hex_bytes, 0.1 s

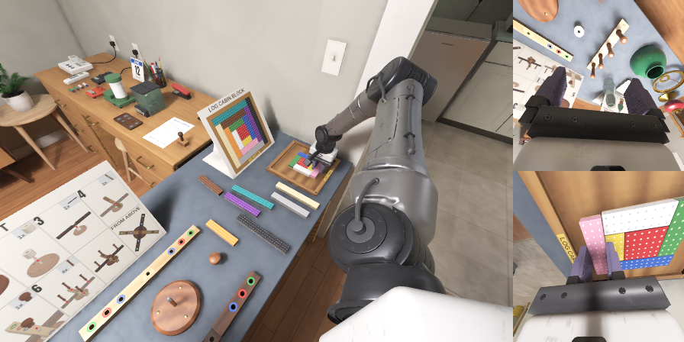R 261 674 651, 0 100 0, -80 0 59, 24. L -322 376 -59, 0 100 0, -19 0 -98, 94. Base. Head -79 47. Camera 710, 0 73 68, 100 0 0

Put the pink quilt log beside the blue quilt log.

8008008008008008009A9800800800800800800000800800800800800
